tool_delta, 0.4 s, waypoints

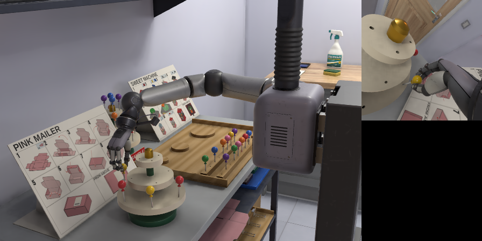R -197 529 1139, 3 100 -4, -48 -2 -87, 18, tips 13 24 104, 20 54 106, 5 54 105, -8 37 46. Base. Camera 676, -1 32 95, 100 3 0

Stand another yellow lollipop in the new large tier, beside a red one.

R500500510500500500485t502520494i498488496m500491496r500500500
